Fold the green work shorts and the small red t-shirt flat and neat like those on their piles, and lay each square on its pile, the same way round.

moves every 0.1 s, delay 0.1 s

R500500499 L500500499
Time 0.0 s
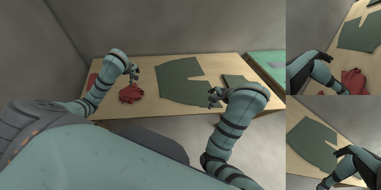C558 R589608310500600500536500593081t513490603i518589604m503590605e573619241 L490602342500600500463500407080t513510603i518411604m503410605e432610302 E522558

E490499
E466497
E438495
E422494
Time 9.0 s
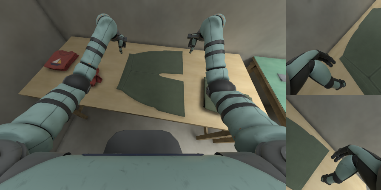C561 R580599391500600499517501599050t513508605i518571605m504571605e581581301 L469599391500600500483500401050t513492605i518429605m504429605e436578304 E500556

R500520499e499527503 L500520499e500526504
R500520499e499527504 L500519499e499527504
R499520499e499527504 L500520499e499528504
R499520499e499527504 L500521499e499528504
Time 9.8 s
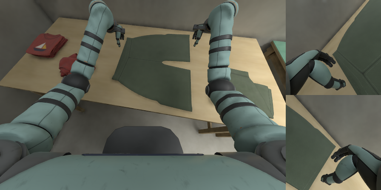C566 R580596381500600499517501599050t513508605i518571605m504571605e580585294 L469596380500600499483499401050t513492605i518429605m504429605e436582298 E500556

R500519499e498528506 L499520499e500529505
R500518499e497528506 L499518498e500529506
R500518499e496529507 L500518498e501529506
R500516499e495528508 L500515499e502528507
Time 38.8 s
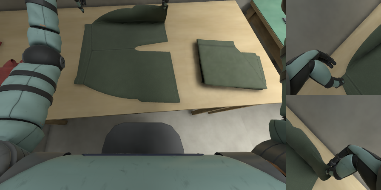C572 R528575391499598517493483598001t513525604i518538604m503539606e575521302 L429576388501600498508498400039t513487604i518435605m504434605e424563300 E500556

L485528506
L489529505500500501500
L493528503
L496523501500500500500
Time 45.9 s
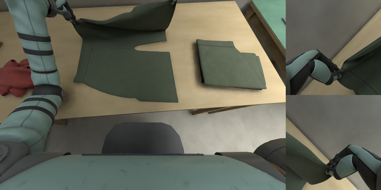C571 R532558369498594533493467594001t513526604i518538604m503540606e593505290 L423575366498596529507529404000t514473603i518462604m503465604e410590279 E500556

R497500502 L498499500
L499498499501500500500
R498501502
hold
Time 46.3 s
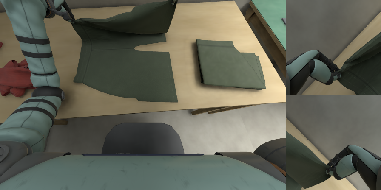C571 R531557368497594534493466594001t513526604i518538604m503540606e593505290 L423574365497595530507530405000t514473603i518462604m503465604e409590279 E500556

hold
Le496498499
L498501500e489494498
Le486491497
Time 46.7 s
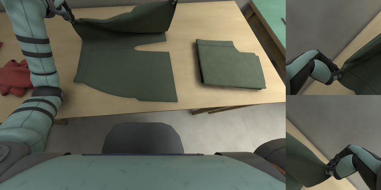C571 R532557368497594533493466594001t513526604i518538604m503540606e593506290 L423574365497595530507530405000t514473603i518462604m503465604e409590279 E500556

Le486491496
hold
hold
hold
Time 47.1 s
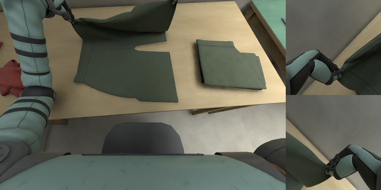C571 R532557368497594534493466594001t513526604i518538604m503540606e594505290 L424574365497595530507530405000t514473603i518462604m503465604e404587278 E500556

hold
hold
hold
hold
hold
R500500499
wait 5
R500501499
L500501499
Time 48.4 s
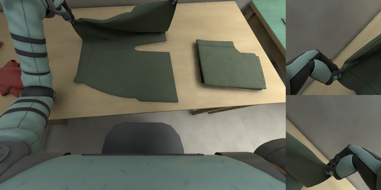C571 R532557368498594534493466594001t513526604i518538604m503540606e594505290 L424574365498595530507530405000t514473603i518462604m503465604e404587277 E500556

Re498497501 Le501496496
Re497495500 Le501492493
R500500498e496494500 Le502491492
R500503498e496495501 Le502492492
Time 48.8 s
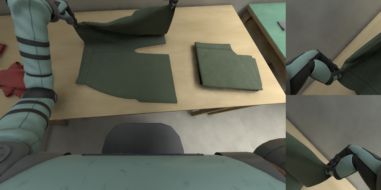C570 R532561370498594534493466594001t513526604i518538604m503540606e593508291 L424577367498595530508530405000t514473603i518462604m503465604e404588278 E500556

Re496494501 Le502490491
Re495493500 Le503488490
Re495492500 L500501499e503486489
Re495492500 Le503485489
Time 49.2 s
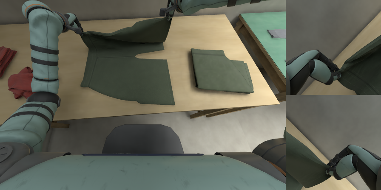C568 R531569375498594533493466594001t513526604i518538604m503540606e592512296 L424586371498595530508530405000t514473603i518462604m503465604e405592278 E500556

Re494492500 Le503484489
Re494492500 Le503483489
Re494492500 Le503483489
Re494493500 Le504483490
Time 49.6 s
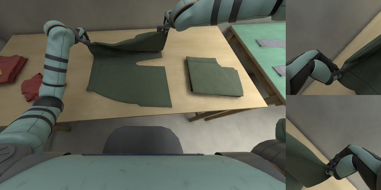C566 R531580380498594534493466594001t513526604i518538604m503540606e589519301 L423596377498595530508530405000t514473603i518462604m503465604e407595279 E500556

Re494494499 Le504482491
Re494493499 Le504481491
Re494493499 Le504481492
Re494494499 Le504481493
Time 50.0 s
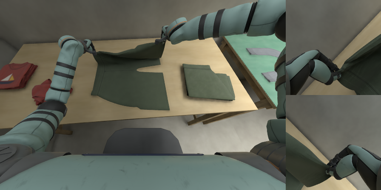C563 R531591386498594533493466594001t513526604i518538604m503540606e587526306 L423607382498595530508530405000t514473603i518462604m503465604e408598280 E500556

Re494495499 Le504482493
Re494495499 L501500498e504482494
Re494495498 Le504482495
R500499499e494495498 Le505481496
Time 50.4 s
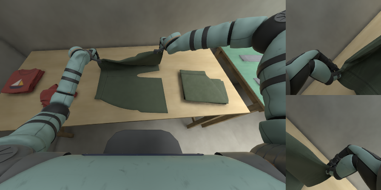C561 R531601390498594533493467594001t513526604i518538604m503540606e584533310 L424617387498595530508530405000t514473603i518462604m503465604e410600281 E500556

Re494495498 L500500499e505481496
Re494495498 Le505481497
Re494495498 Le505482497
R500499499e495496498 L500499499e504484498
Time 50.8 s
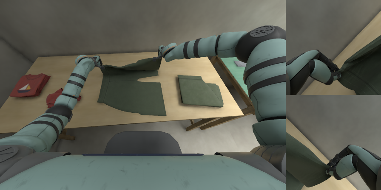C559 R531610394497594533493467594001t513526604i518538604m503540606e581540313 L423627390498595530508530405000t514473603i518462604m503465604e412601283 E500556

Re497497499 Le503488499
Re498498499 Le502491499
R501499499 L500498499
R501498499e499498499 Le501495500
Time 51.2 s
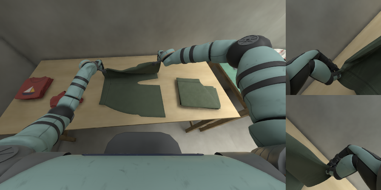C558 R531616396498594533493466594001t513526604i518538604m503540606e579545314 L423632392498595530508530405000t514473603i518462604m503465604e413601284 E500556

hold
hold
hold
hold
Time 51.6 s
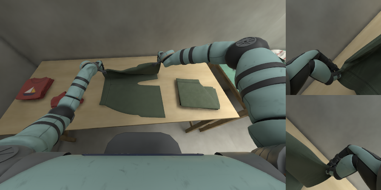C558 R531617396498594533493467594001t513526604i518538604m503540606e579545314 L423633392498595530508530405000t514473603i518462604m503465604e414601284 E500556

R500499499
hold
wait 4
Re507511498
Re514524495
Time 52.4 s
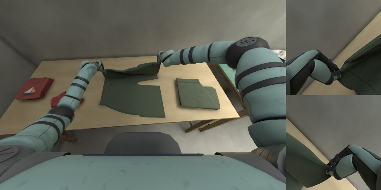C558 R531616396498594533493466594001t513526604i518538604m503540606e579545314 L423633392498595530508530405000t514473603i518462604m503465604e414601284 E500556

Re515531493
R500500499e512532492
Re508532492
R500499499e506533490
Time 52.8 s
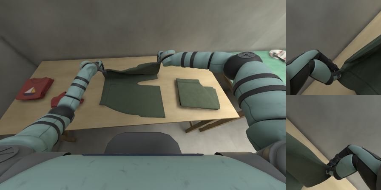C558 R531616396498594533493467594001t513526604i518538604m503540606e585557311 L423633392498595530508530405000t514473603i518462604m503465604e414601284 E500556

Re503534489
Re499535489
Re495535488
Re491533488
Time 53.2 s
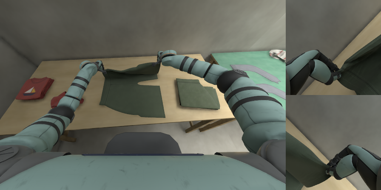C558 R531616396498594533493467594000t513526604i518538604m503540606e586572307 L423633392498595530508530405000t514473603i518462604m503465604e414601284 E500556

hold
Re497508497
hold
hold
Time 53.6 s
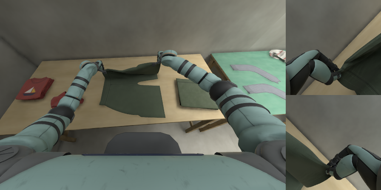C558 R531616396498594533493467594000t513526604i518538604m503540606e584581304 L423633392498595530508530405000t514473603i518462604m503465604e414601284 E500556

R500499499501500500500
hold
B493500500
B479499500
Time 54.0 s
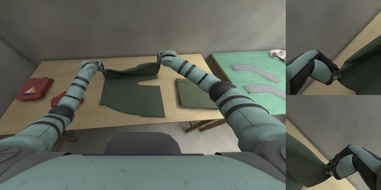C558 R531616396498594534493466594000t513526604i518538604m503540606e584582303 L423633392498595530508530405000t514473603i518462604m503465604e414601284 E500556

B464499500
B455499500
B453499500
B458499500
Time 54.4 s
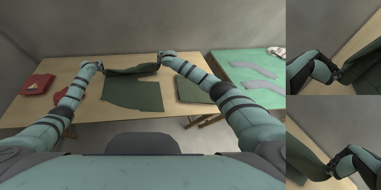C558 R531616395498594534493466594000t513526604i518538604m503540606e584582302 L423633392498595530508530405000t514473603i518462604m503465604e413601283 E500556

B470499500
B487499500
hold
hold
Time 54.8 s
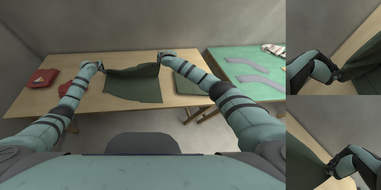C558 R531615397498594535493465594000t513526604i518538604m503540606e584582306 L423632393498595531508531405000t514473603i518462604m503465604e414601287 E500556

hold
hold
hold
hold
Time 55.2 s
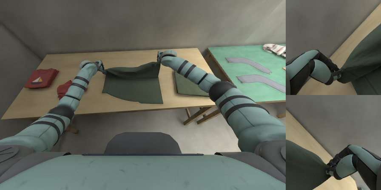C558 R531616396498594534493466594000t513526604i518538604m503540606e584582303 L423633392498595530508530405000t514473603i518462604m503465604e414601284 E500556

hold
hold
hold
hold
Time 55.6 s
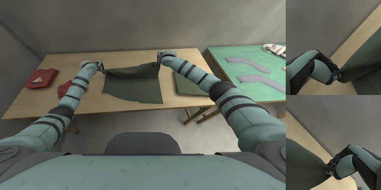C558 R531616396498594534493466594000t513526604i518538604m503540606e584582303 L423633392498595530508530405000t514473603i518462604m503465604e414600284 E500556

hold
hold
hold
hold
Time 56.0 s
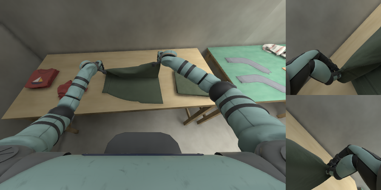C558 R531616396498594534493466594000t513526604i518538604m503540606e584582304 L423633392498595530508530405000t514473603i518462604m503465604e414601284 E500556

R501502492501500500500 L500501495501500500500
R502505483502500500500 L501502490502500500500
R502508475503500501500 L501504486504500500500
R503510470503500500500 L501505483505500501500
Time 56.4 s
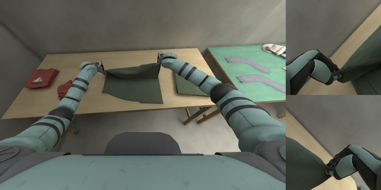C558 R532618393498594535493465593000t513526604i518538604m503540606e586584301 L424634390498595531508531405000t514473603i518462604m503465604e413602282 E500556

R503513467503500500500 L501506481505500501500
R503515466504500501500 L501507481505500500500
R503516465504500501500e515517476 L501508481506500500500
R502517465503500500500e513516477 L501509481506500500500
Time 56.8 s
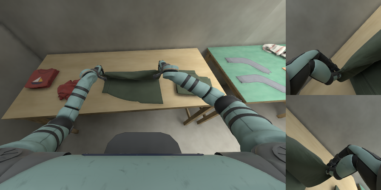C558 R533623379497591540493460591000t513526604i518538604m503540606e593593292 L424636383497592538507538408000t514473603i518462604m503464604e412608273 E500556

R503518466503500500500e510517475 L501510481505501500500
R502519467503500500500e509517474 L501510482504501500500i496522486
R502520468503500500500e507515474 L500510482503500501500
R502522468503500500500e506515474 L500512482503500501500
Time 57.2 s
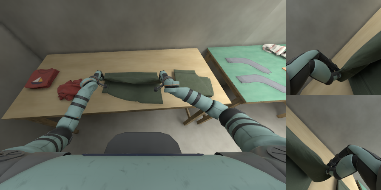C558 R534631364497589545493455589000t513526604i518538604m503540606e598600281 L424640376497589545507545411000t514473603i518462604m503465604e412613263 E500556

R501521470503500500500e505513475 L501511484503500500500
R501520473502500500500e503511478 L500511486502500500500
R501516479502500500500 L500509489502500500500
R501513485 L500506491
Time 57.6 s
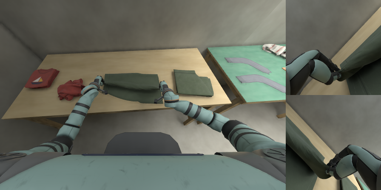C558 R534640351497587549493451587000t513526604i518538604m503540606e600606270 L424645369496587549506549413000t514473603i518462604m503465604e413616255 E500556

R500507492 L500503495
Ri496478486
hold
hold
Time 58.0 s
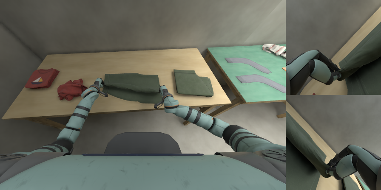C558 R535643348497587550493450587000t513526604i518538604m503540606e600608266 L424647367496587550506550414000t514473603i518462604m503465604e414617253 E500556

hold
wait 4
R500504496501500500500 L500503497501500500500
R500508492 L500505495
R501510489502500501500 L500507493501500500500
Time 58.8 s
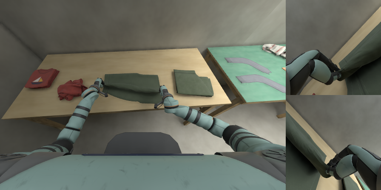C558 R535644347497587550493450586000t513526604i518538604m503540606e600608265 L424647366496586550506550414000t514473603i518462604m503465604e415618252 E500556

R501513487 L500509492502500500500
R500516485502500500500 L500511491502500500500
R500517484e500504489 L500512491502500500500
R501515484502500500500 L500512491
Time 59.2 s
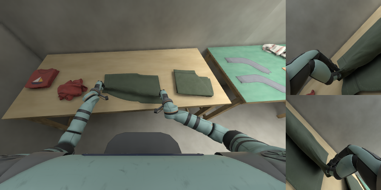C558 R535650342496585552494448585000t513526604i518538604m503540606e600611260 L424651363496585552506552415000t514473603i518462604m503465604e416619248 E500556

R501514486 L500511491501500501500
R500512489501500500500 L501508493502500501500
R501509492501500500500 L500506495
R501504495
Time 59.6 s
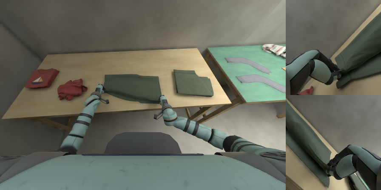C558 R535656336496584554494446584000t513526604i518538604m503540606e600612256 L425656360496584554506554416000t514473603i518462604m503464604e419621245 E500556

L500501499
hold
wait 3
R501501500
hold
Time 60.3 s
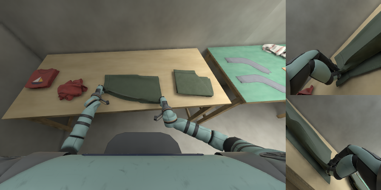C558 R535657335496584554494446584000t513526604i518538604m503540606e600613254 L424657360496584554506554416000t514473603i518462604m503464604e420621244 E500556

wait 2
R501500500
R501501503 L500501499
R500501505
R499501506 L500501500
